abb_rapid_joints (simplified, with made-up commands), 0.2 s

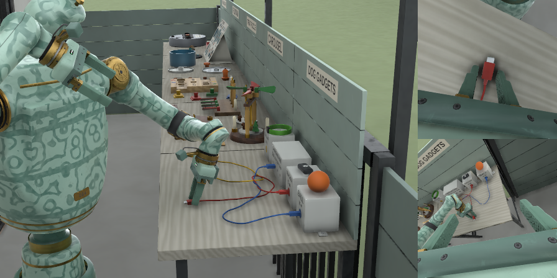R joints 100 52 -42 134 -114 98 30, 384 -116 441, 51 60 -61, 55 -78 -31, 110. L joints 27 48 -30 115 119 -132 -44, 354 261 17, -23 -20 -95, -70 71 2, 32. Torso joints 326. Camera 1237 -1051 712, -51 81 -31, 85 53 -2
T_ROB_R: MoveAbsJ [99.7,52.2,-42.0,133.8,-113.8,97.6,30.3], v10, fine, tool0;
T_ROB_R: g_MoveTo 110.0;
T_ROB_L: MoveAbsJ [27.2,48.2,-30.0,115.0,118.8,-131.9,-43.6], v10, fine, tool0;
T_ROB_L: g_MoveTo 31.7;
Set_torso [325.8];

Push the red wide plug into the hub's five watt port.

T_ROB_R: MoveAbsJ [99.7,52.2,-42.1,133.7,-113.9,97.5,30.3], v10, fine, tool0;
T_ROB_L: MoveAbsJ [26.4,47.7,-29.8,114.7,117.6,-131.5,-44.2], v30, fine, tool0;
